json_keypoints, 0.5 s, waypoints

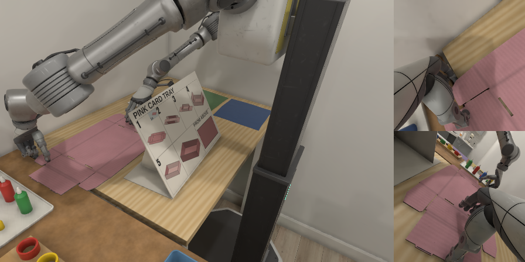R 502 14 25, -1 17 -99, -3 99 17, 104, tips 9 -10 133, 25 112 135, 7 113 135, -11 113 131. L 601 420 13, -42 -1 -91, -91 -2 42, 43, tips 12 -11 130, 16 -92 132, 7 -47 80, -11 -43 71. Base. Camera -196 785 630, 40 -74 -54, -86 -51 7
{"right": {"points": [502.7, -6.4, 143.2, 504.0, -47.1, 14.5, 500.0, 74.8, 35.4], "thumb": [8.8, -10.1, 132.8], "index": [24.9, 112.3, 134.9], "middle": [6.6, 112.5, 135.2], "ring": [-11.4, 113.2, 131.3]}, "left": {"points": [652.1, 421.3, 121.8, 573.0, 419.9, 26.3, 629.8, 420.9, -0.2], "thumb": [12.4, -10.6, 130.4], "index": [16.0, -91.8, 131.9], "middle": [6.7, -47.2, 79.9], "ring": [-11.1, -43.2, 71.5]}, "base": [0.0, 0.0, 0.000]}

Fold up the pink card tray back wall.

{"right": {"points": [502.8, -6.7, 142.6, 504.0, -46.7, 13.7, 499.9, 75.0, 35.1], "thumb": [8.8, -9.9, 133.1], "index": [24.9, 112.2, 134.9], "ring": [-11.4, 113.0, 131.4]}, "left": {"points": [643.7, 420.8, 133.0, 564.3, 419.4, 37.6, 621.0, 420.3, 11.0], "thumb": [12.5, -10.4, 130.4], "index": [16.3, -91.2, 132.2], "middle": [6.6, -47.8, 80.5], "ring": [-11.1, -43.3, 71.5]}, "base": [0.1, 0.1, 0.000]}
